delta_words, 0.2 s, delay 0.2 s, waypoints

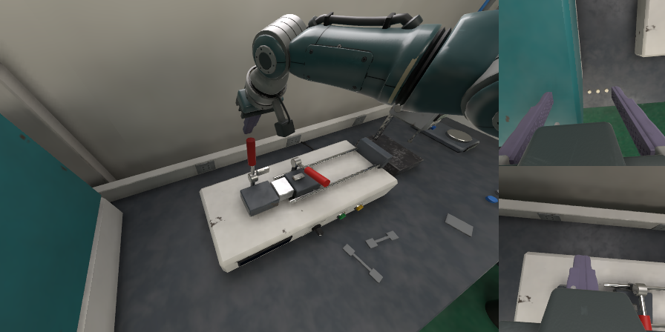R -4 260 364, -20 87 45, 92 0 40, 0. L -336 63 6, 0 100 0, 92 0 40, 80. Camera 1426, 0 75 67, 100 0 0

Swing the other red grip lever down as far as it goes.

R left 6 down 15 away 3 tipaway 1 open 1 L tipaway 0
